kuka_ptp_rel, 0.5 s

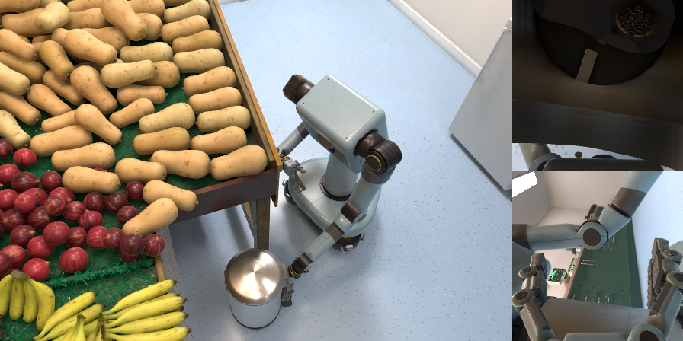R joints -18 6 112 106 -84 153, 227 -43 433, 14 98 13, 7 12 -99, 104. L joints 29 -2 58 11 -30 -21, 559 196 101, 52 -12 -85, -22 -98 1, 104. Torso joints 24. Camera 1025 680 1864, -36 -50 -79, -80 60 -1

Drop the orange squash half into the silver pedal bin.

R: GRIP(103.4)
L: PTP_REL {A1 8.17, A2 -1.32, A3 -10.71, A4 -2.68, A5 3.03, A6 2.06}
L: GRIP(103.6)
